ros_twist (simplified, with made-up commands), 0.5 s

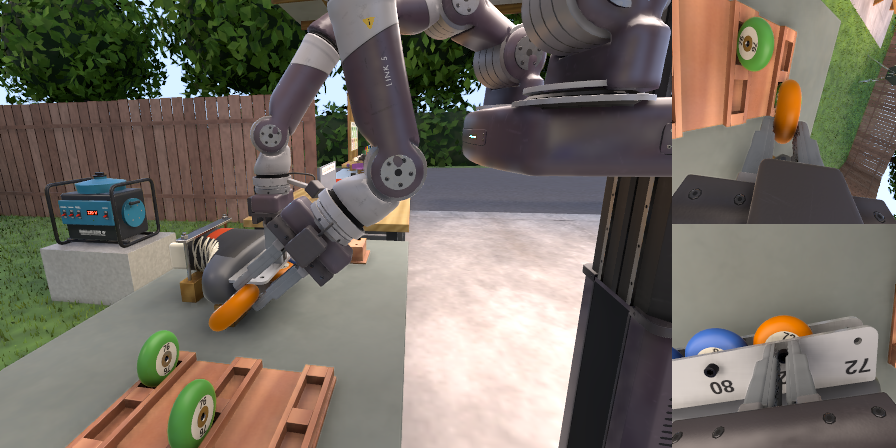R 487 31 122, 0 0 -100, -2 100 0, 12. L 421 268 164, 74 16 -65, 66 2 76, 23. Base. Camera 226 653 353, 22 -94 -25, -98 -22 -2

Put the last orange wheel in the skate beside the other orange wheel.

right_twist: {linear: {x: 0.000, y: 0.000, z: 0.000}, angular: {x: 0.00, y: -0.01, z: -2.22}}
right_gripper: {position: 0.000}
left_twist: {linear: {x: -0.044, y: -0.144, z: -0.053}, angular: {x: -0.07, y: -0.80, z: -0.39}}
left_gripper: {position: 0.000}
cmd_vel: {linear: {x: 0.000, y: 0.000}, angular: {z: 0.000}}
